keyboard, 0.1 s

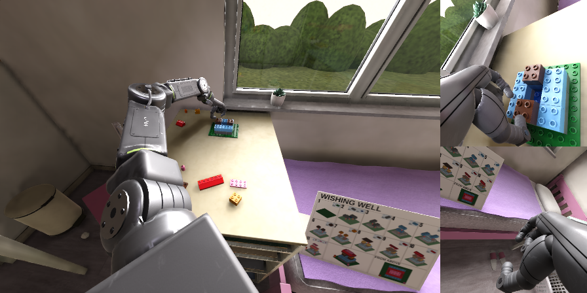R 571 411 -257, 0 100 0, 73 0 68, 22, tips 14 15 90, 13 63 92, 5 37 62, -8 34 55, -18 33 50. L -9 406 698, 0 100 -1, -82 0 -57, 19, tips 14 -17 91, 14 -59 92, 5 -38 53, -9 -36 47, -18 -35 43. Base. Head 55 41. Camera 1299, 0 66 75, 100 0 0

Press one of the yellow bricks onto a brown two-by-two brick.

L> a13 r1 w4 i1 q1 j2 z3 middle 0 0 2 ring 0 2 4 little 0 2 2
